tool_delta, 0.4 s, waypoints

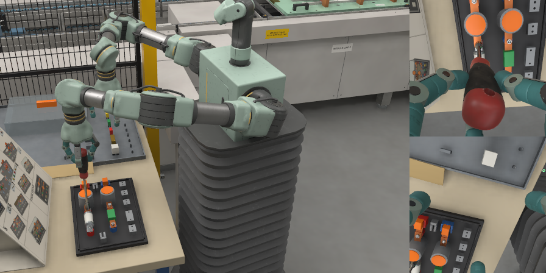R -314 947 1546, 0 100 0, 100 0 1, 103, tips 0 -60 146, 52 30 147, -51 30 147. L -355 931 1244, 0 100 1, 77 0 64, 24, tips 0 27 146, 19 -7 147, -9 -10 144. Base. Camera 2027, 1 56 83, 100 -3 0

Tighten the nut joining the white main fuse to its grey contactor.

R499501500500500500501t500500500i500500500m500500500 L500500496500500426485t500478490i482516488m502512496 B500500500
